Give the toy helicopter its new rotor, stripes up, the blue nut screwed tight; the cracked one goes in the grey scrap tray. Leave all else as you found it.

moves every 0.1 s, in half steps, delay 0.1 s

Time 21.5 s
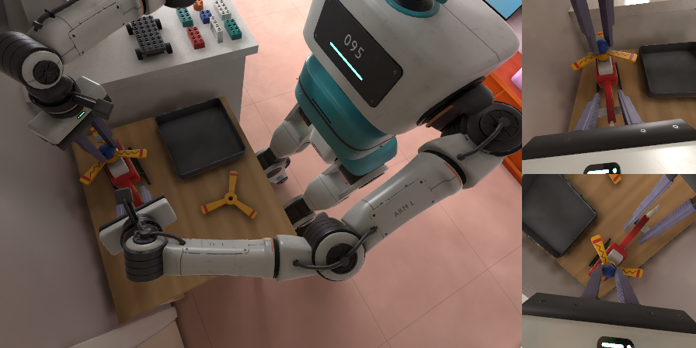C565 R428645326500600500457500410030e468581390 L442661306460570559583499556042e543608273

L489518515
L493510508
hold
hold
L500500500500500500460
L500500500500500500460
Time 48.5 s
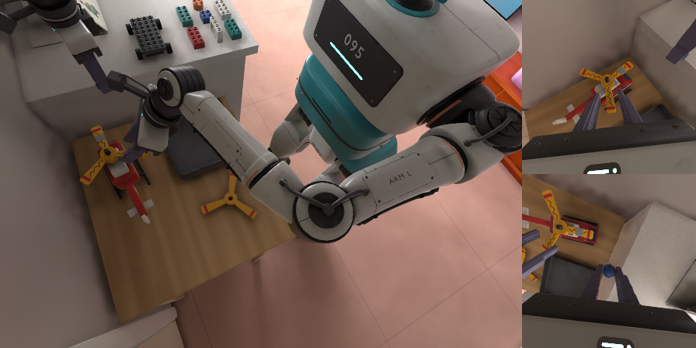C565 R421634366500600500436500577030e464576426 L439645327443582496492500600042e534592280

L503524499
L503512499
hold
L500500500
L500500500501500498460
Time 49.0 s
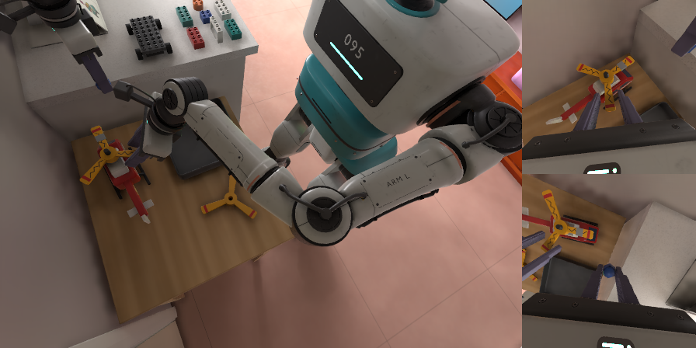C565 R421634366500600500436500577030e464576426 L440648327443582496492500600042e534594280

L500500500501500498460
L500500500500500500460
L500500500499500502471
hold
hold
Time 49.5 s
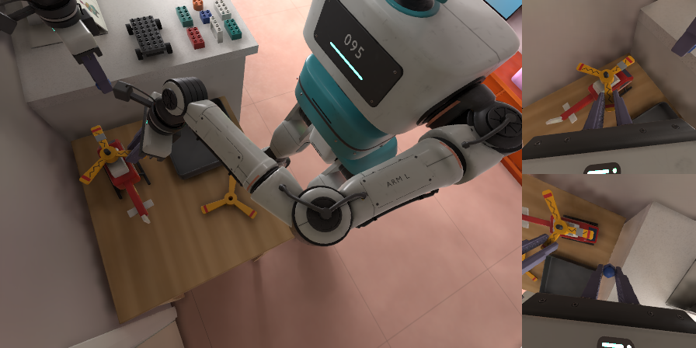C565 R421634366500600500436500577030e464576426 L440648327443582496492500600020e534594280

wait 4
L500488500
L500474500
L500464500
L498460499
L500452500
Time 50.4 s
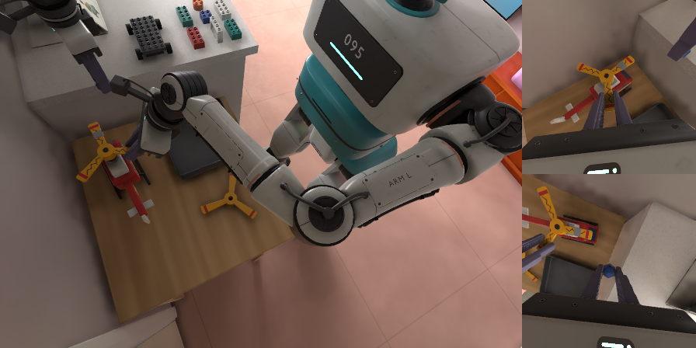C565 R421634366500600500436500577030e464576426 L440642327443582496492500600020e534590279

L505450503501504498500
L529464514499514497500
L557488529499524497500
L580512542500534496500
L594532549500542496500
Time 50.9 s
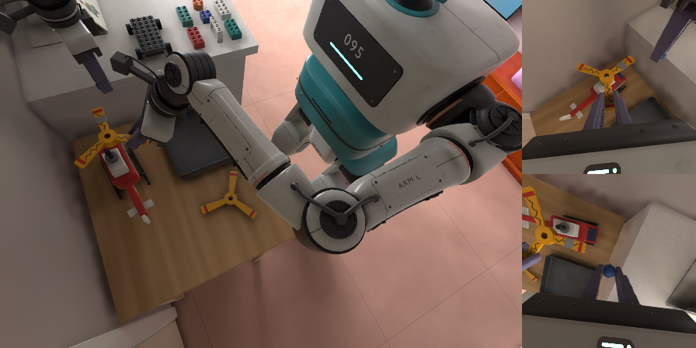C565 R421634366500600500436500577030e464576426 L449634332444583503506500600020e537588273

L601542553502544497500
L601548553501544498500
L594558549503542499500
L587568546502538501500
L573576538502532501500
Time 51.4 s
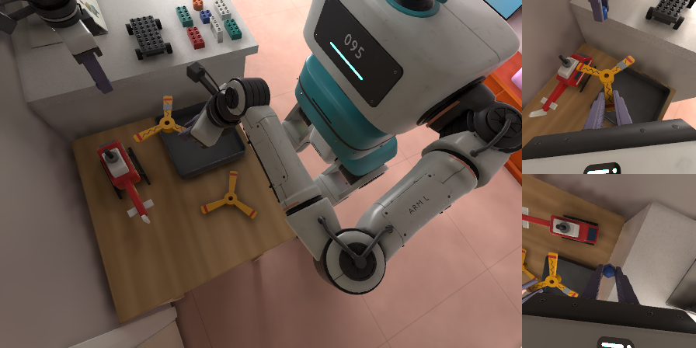C565 R421634366500600500436500577030e464576427 L475647345450583525544499590020e547598262

L554576530502524504500
L532558517503514502500e520530493
L517538510502508501500
L507518504
L502506501
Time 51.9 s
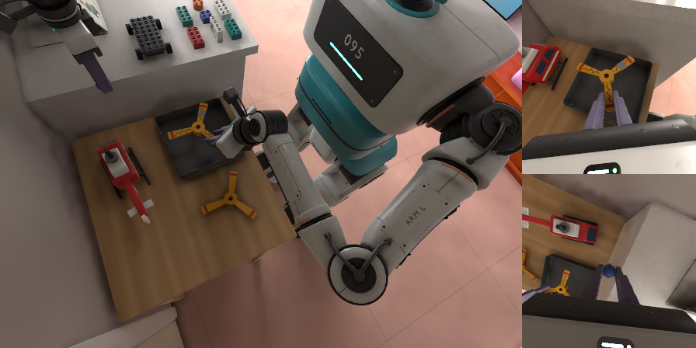C565 R421634366500600500436500577030e464576426 L486663351454582535559499581020e552606261

hold
hold
L500512500
L500528500498498499500
L499542502
L499550502498498496500
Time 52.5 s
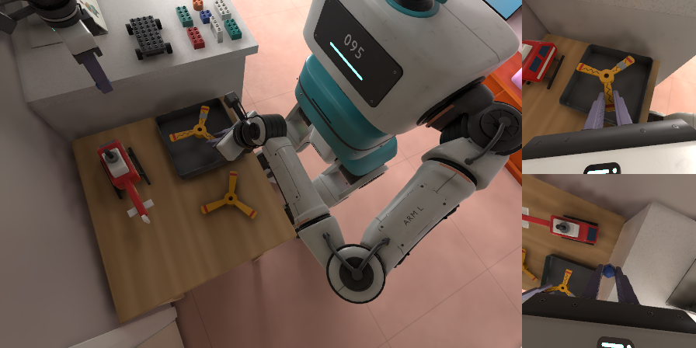C565 R421634366500600500436500577030e464576426 L486667351454582534558499582020e552609262

L500544500
L500528500500500500522
L500512500
hold
hold
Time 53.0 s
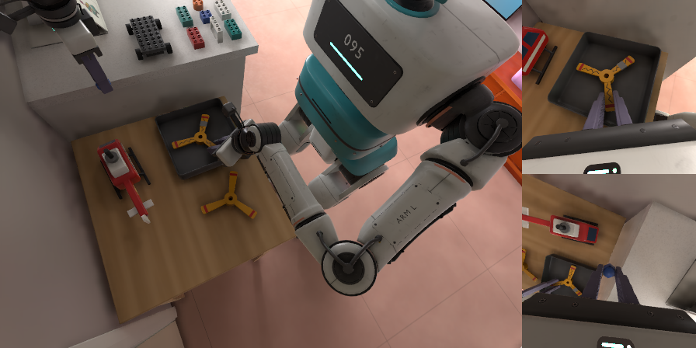C565 R421634366500600500436500577030e464576426 L486675351454583533557499582024e553613263

hold
hold
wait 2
L500488500
L501470498
L504448493e493468489
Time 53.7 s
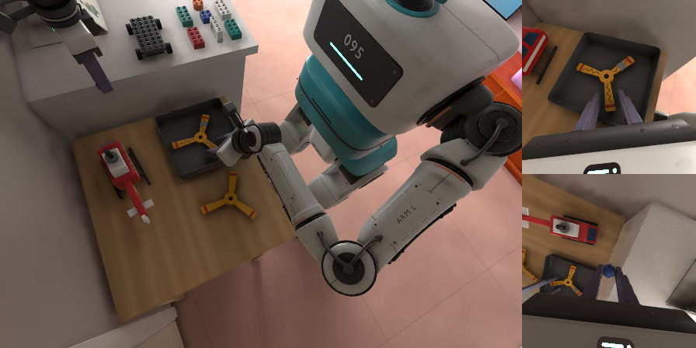C565 R421634366500600500436500577030e464576426 L486673351454583533557499582042e553611263

L508434482498500499500e496454479
L527450451498500496500
L544476421497498494500
L551494405495498492500
L553502401493498491500
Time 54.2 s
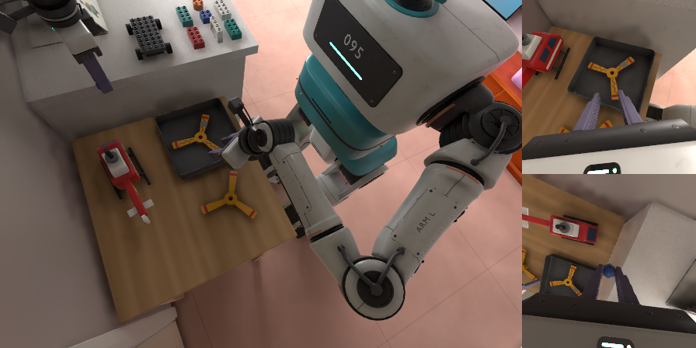C565 R421634366500600500436500577030e464576426 L493661338456585530556499583042e563602251

L556506401493498491500e585468446
L556508401495498492500
L549512408495498492500
L542518420495498492500
L531518444
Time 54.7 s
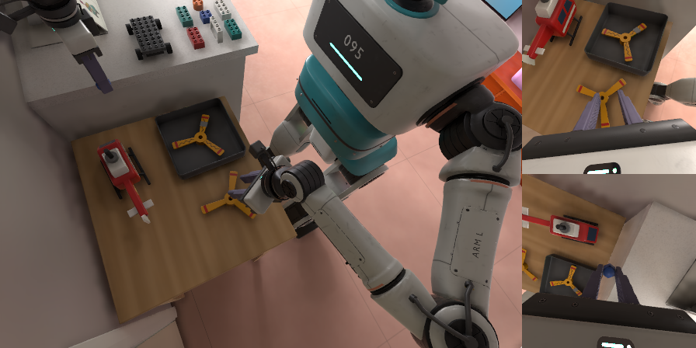C565 R421634366500600500436500577030e464576426 L507663311461589525555500584042e586595239

L519516467498500496500
L508510486
hold
hold
L500500500
